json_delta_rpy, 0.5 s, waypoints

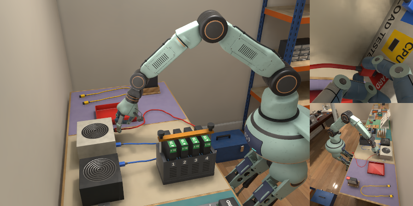R 633 -122 58, 39 -2 -92, 92 -6 39, 24, tips 0 29 102, 15 1 146, -16 3 147. Base. Camera 688 898 757, -18 -85 -49, -98 22 -2

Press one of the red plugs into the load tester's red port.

{"arm": {"position": {"x": 2.4, "y": 1.5, "z": 2.0}, "rotation": {"roll": -0.3, "pitch": 0.7, "yaw": 0.0}, "grip": 0.06, "thumb": {"thumb_x": 0.0, "thumb_y": -0.5, "thumb_z": -0.8}, "index": {"index_x": -10.2, "index_y": 2.0, "index_z": -3.2}, "middle": {"middle_x": 11.7, "middle_y": -0.6, "middle_z": -4.9}}, "base": {"forward": 0.3, "left": 0.5, "turn_left": 0.0}}
